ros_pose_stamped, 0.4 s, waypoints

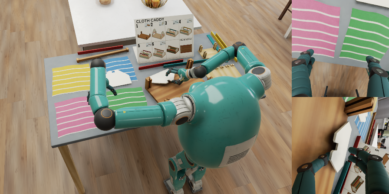R 417 26 923, 64 40 -66, 55 36 75, 40, tips 0 -30 146, 12 28 146, -12 28 146. L 341 500 1017, 0 0 -100, 0 -100 0, 126, tips 0 75 145, 12 -74 147, -12 -74 147. Base. Camera -535 683 2090, 57 -29 -77, -40 -91 5
right_pose: {position: {x: 0.4167, y: 0.0261, z: 0.9226}, orientation: {x: 0.437, y: 0.800, z: 0.359, w: 0.201}}
right_gripper: {position: 0.0402}
right_thumb: {thumb_x: 0.0000, thumb_y: -0.0295, thumb_z: 0.1456}
right_index: {index_x: 0.0115, index_y: 0.0279, index_z: 0.1464}
right_middle: {middle_x: -0.0115, middle_y: 0.0276, middle_z: 0.1463}
left_pose: {position: {x: 0.3409, y: 0.5002, z: 1.0167}, orientation: {x: -1.000, y: 0.000, z: 0.000, w: 0.000}}
left_gripper: {position: 0.1261}
left_thumb: {thumb_x: 0.0000, thumb_y: 0.0752, thumb_z: 0.1454}
left_index: {index_x: 0.0115, index_y: -0.0741, index_z: 0.1465}
left_middle: {middle_x: -0.0115, middle_y: -0.0741, middle_z: 0.1465}
base: {forward: 0.0000, left: 0.0000, turn_left: 0.000}

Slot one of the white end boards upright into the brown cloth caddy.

right_pose: {position: {x: 0.4648, y: 0.0349, z: 0.9754}, orientation: {x: 0.582, y: 0.773, z: 0.202, w: 0.153}}
right_gripper: {position: 0.0406}
right_thumb: {thumb_x: 0.0000, thumb_y: -0.0293, thumb_z: 0.1455}
right_index: {index_x: 0.0115, index_y: 0.0281, index_z: 0.1464}
right_middle: {middle_x: -0.0115, middle_y: 0.0278, middle_z: 0.1463}
left_pose: {position: {x: 0.3409, y: 0.5002, z: 1.0166}, orientation: {x: -1.000, y: 0.000, z: 0.000, w: 0.000}}
base: {forward: 0.0000, left: -0.0001, turn_left: 0.000}
